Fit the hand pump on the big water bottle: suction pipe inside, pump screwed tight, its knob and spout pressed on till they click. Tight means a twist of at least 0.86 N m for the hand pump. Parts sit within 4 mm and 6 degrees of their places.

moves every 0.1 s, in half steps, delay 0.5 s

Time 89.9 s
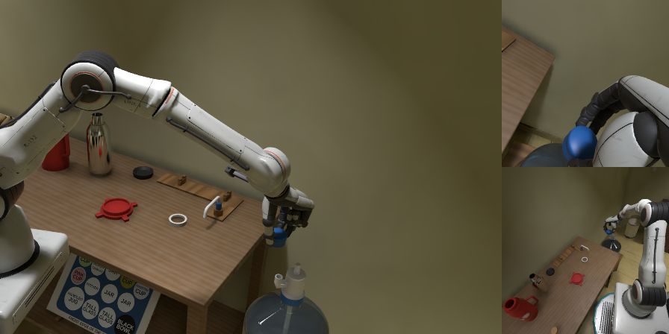C527 R542685507499600500557501582046t520534676i534600678m508601678r486561580l469560572e435581471

hold
hold
R497498502499500498500t506546484i496474493m500476492
R498498501
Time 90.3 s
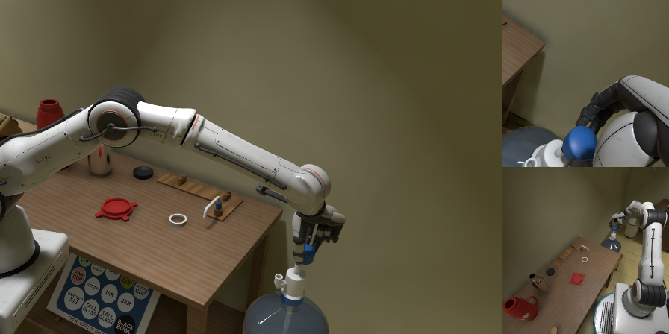C527 R557686494499600500551501586046t520534676i534600678m508601678r486561580l469560572e446595466

hold
R494500505
R483504511
R473510518
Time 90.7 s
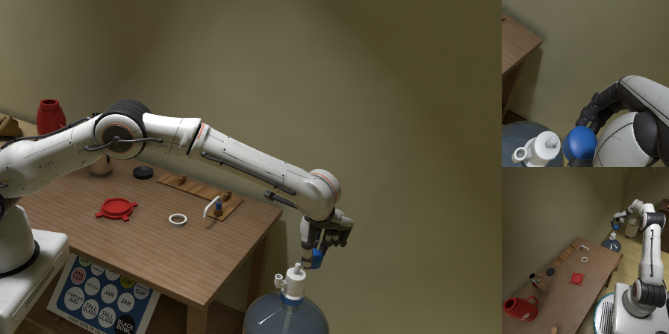C527 R559686492500600500550500587046t520534676i534600678m508601678r486561580l469560572e447596465

R469518519
R472522516501500502500
R485522507
R495518504
